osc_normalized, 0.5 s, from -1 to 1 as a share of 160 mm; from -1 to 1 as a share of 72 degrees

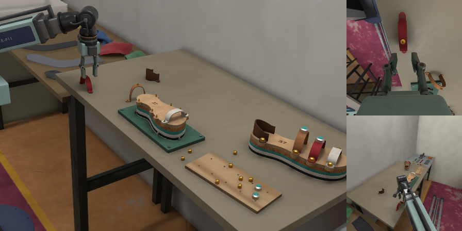R 416 -296 77, -1 0 -100, 99 -11 -1, 36. Base. Camera -335 -1757 795, 56 68 -48, 79 -60 7

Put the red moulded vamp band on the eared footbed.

[0.001, -0.002, 0.002, 0.000, 0.000, 0.000, 0.25, -0.002, 0.220, 0.000]
